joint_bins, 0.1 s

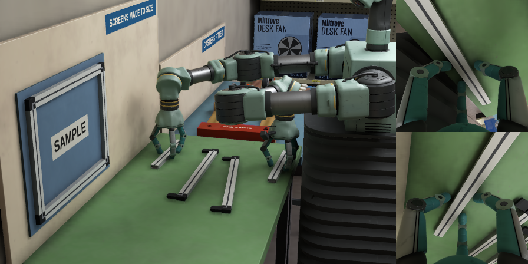R joints 85 6 -92 44 -124 102 15, 646 -74 864, 1 0 -100, -99 15 -1, 48, tips 0 -34 146, 27 16 145, -26 17 145. L joints 85 6 -97 130 -133 106 82, 277 -22 864, 1 0 -100, 99 -15 1, 49, tips 0 35 146, 27 -16 145, -27 -16 145. Torso joints 332. Base. Camera 241 1811 1581, 15 -93 -32, -99 -16 0

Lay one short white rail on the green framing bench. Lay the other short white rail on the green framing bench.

129 128 128 128 128 129 128 109 128 128 128 128 128 128 128 128 128 129 128 129 128 129 128 127 102 128 128 128 129 127 128 127 128 128 128 128 128 128
